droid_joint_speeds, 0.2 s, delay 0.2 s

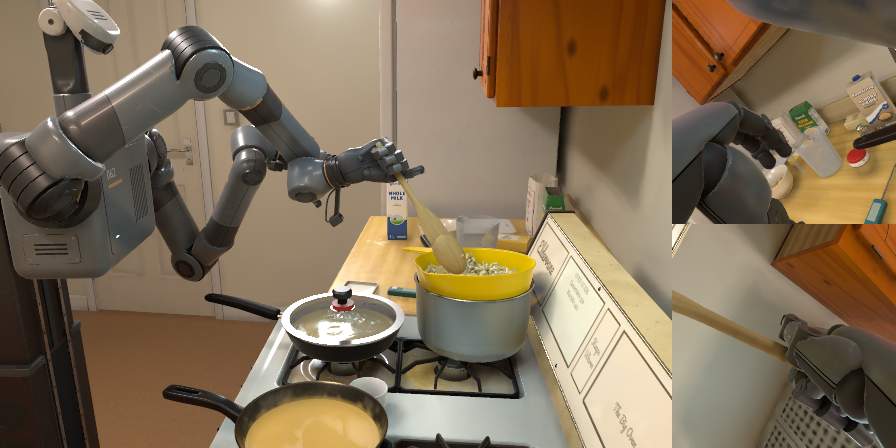R joints 130 14 -120 86 -145 96 -129, 648 -7 1310, 57 -81 12, 73 58 37, 0, tips 57 100 77, 25 44 57, 6 43 53, -14 42 48. L joints 11 14 -19 139 -35 -99 38, 492 264 1204, 41 24 -88, -74 -46 -48, 65, tips 17 -6 124, 27 -87 124, 6 -88 125, -13 -40 67. Torso joints 770. Base. Camera 568 -1065 1507, -5 96 -28, 100 4 -3

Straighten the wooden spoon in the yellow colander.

[-0.02, 0.10, 0.03, 0.02, 0.02, -0.06, 0.08, 1.00, 0.000, 0.000, 0.000, 0.000, 0.000, 0.000, 0.000, 0.000, 0.000, 0.000, 0.000, 0.000, 0.00, 0.00, -0.01, 0.00, 0.00, 0.00, 0.00, 0.33, 0.000, 0.000, 0.000, 0.000, 0.000, 0.000, 0.000, 0.000, 0.000, 0.000, 0.000, 0.000, 0.000, 0.000, 0.000, 0.00]
